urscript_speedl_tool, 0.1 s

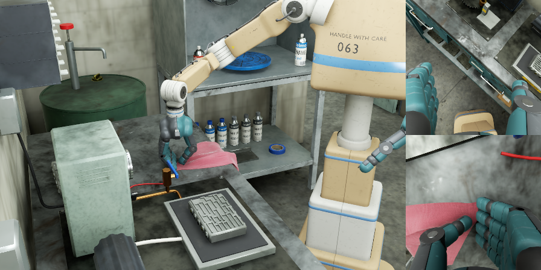R -108 811 1472, 1 100 0, -100 1 -9, 7, tips 0 -16 179, 43 16 183, 14 16 183, -14 16 183, -43 16 183. L 480 589 948, -41 82 -40, -87 -21 45, 156, tips 0 97 180, 43 -93 183, 14 -93 183, -14 -93 183, -43 -93 183. Camera 837, -1 44 90, 100 2 0

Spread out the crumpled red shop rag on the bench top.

speedl(in_tool([-0.036, 0.149, -0.001, -0.01, -0.02, -0.07]), a=5) # right
rq_move(236) # right
set_thumb([0.000, -0.010, 0.000]) # right
set_index([0.000, 0.000, 0.000]) # right
set_middle([0.000, 0.000, 0.000]) # right
set_ring([0.000, 0.000, 0.000]) # right
set_little([0.000, 0.000, 0.000]) # right
speedl(in_tool([0.000, 0.000, 0.000, 0.00, 0.00, 0.00]), a=5) # left
rq_move(0) # left
set_thumb([0.000, 0.000, 0.000]) # left
set_index([0.000, 0.000, 0.000]) # left
set_middle([0.000, 0.000, 0.000]) # left
set_ring([0.000, 0.000, 0.000]) # left
set_little([0.000, 0.000, 0.000]) # left
